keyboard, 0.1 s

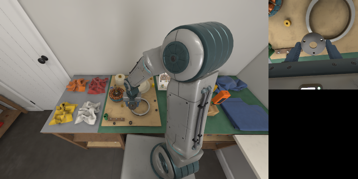R -13 602 361, 0 100 0, 100 0 -3, 62. Base. Camera 717, 0 77 64, 100 0 0

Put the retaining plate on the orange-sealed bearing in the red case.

> d20 w3 q1 x6
